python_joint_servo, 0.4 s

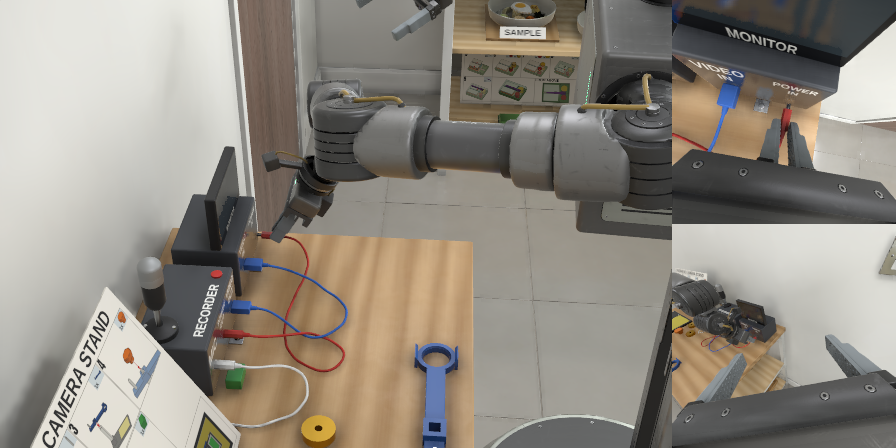R joints -2 69 23 135 -52 -2 -100, 475 -347 314, 73 57 -38, 66 -74 15, 110. L joints 82 -8 -107 72 -69 -34 -6, 604 -31 51, 52 4 -86, 8 -100 0, 12. Torso joints 731. Camera 241 1253 1042, 16 -79 -59, -98 -18 -2
right.servo_j([-0.039, 1.201, 0.407, 2.352, -0.902, -0.043, -1.742])
right.gripper.move(0.110)
left.servo_j([1.437, -0.136, -1.869, 1.261, -1.212, -0.585, -0.096])
left.gripper.move(0.012)
torso.move(0.731)

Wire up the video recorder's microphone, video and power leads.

right.servo_j([-0.038, 1.201, 0.405, 2.351, -0.902, -0.043, -1.742])
left.servo_j([1.438, -0.137, -1.873, 1.225, -1.188, -0.571, -0.134])
left.gripper.move(0.000)
